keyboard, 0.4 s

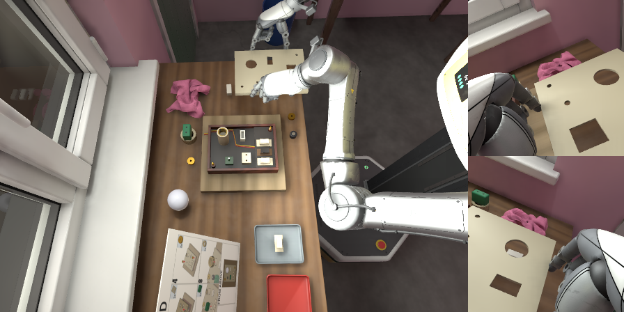R 95 732 681, -1 97 -25, -100 1 5, 70, tips 9 -10 132, 16 105 136, 7 47 80, -11 44 71. L 99 733 505, 0 97 25, 100 -2 6, 73, tips 9 9 133, 16 -113 134, 7 -47 80, -11 -43 71. Base. Camera 871, -3 93 37, 100 3 0

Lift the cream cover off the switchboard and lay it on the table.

R> d20 f34 w51 x16 thumb 0 -2 0 L> d20 f34 w51 x3
